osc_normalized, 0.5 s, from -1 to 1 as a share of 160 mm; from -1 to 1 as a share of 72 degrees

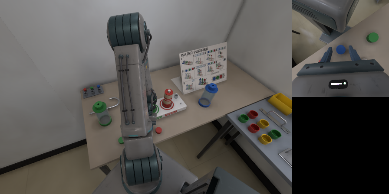R 187 -180 907, -24 40 -88, 86 51 0, 54. Base. Head -52 49. Camera -28 89 1610, 40 -52 -75, -79 -61 0

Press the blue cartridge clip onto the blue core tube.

[0.005, 0.017, -0.057, 0.004, 0.004, -0.012, 0.02, 0.000, 0.000, 0.000, 0.000, 0.000]
